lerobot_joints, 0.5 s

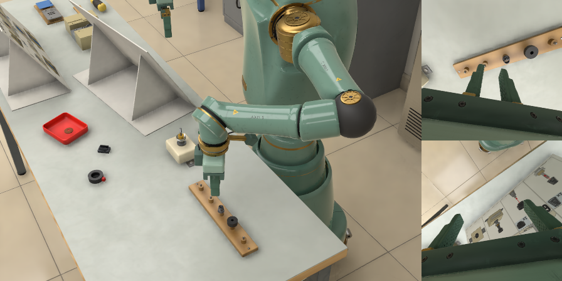R joints 121 48 -104 131 -107 100 -131, 361 -177 189, 0 0 -100, 0 100 0, 110. L joints 87 98 -91 128 113 -95 46, 315 436 82, 0 -1 -100, 21 98 -1, 28. Torso joints 313. Base. Camera 450 1377 1032, -10 -75 -65, -99 16 -3
{"right_j1.pos": 121.1, "right_j2.pos": 48.1, "right_j3.pos": -103.6, "right_j4.pos": 131.0, "right_j5.pos": -106.6, "right_j6.pos": 99.9, "right_j7.pos": -130.5, "right_grip.pos": 100, "left_j1.pos": 87.4, "left_j2.pos": 98.3, "left_j3.pos": -91.1, "left_j4.pos": 127.8, "left_j5.pos": 113.1, "left_j6.pos": -95.0, "left_j7.pos": 46.5, "left_grip.pos": 25, "t1.pos": 313.0, "forward.pos": 0.0, "left.pos": 0.0, "turn_left.pos": 0.0}

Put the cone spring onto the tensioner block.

{"right_j1.pos": 121.1, "right_j2.pos": 48.1, "right_j3.pos": -103.6, "right_j4.pos": 131.1, "right_j5.pos": -106.6, "right_j6.pos": 99.9, "right_j7.pos": -130.5, "right_grip.pos": 100, "left_j1.pos": 83.9, "left_j2.pos": 99.7, "left_j3.pos": -96.0, "left_j4.pos": 122.8, "left_j5.pos": 105.7, "left_j6.pos": -84.9, "left_j7.pos": 36.8, "left_grip.pos": 25, "t1.pos": 312.9, "forward.pos": -0.1, "left.pos": 0.0, "turn_left.pos": 0.0}
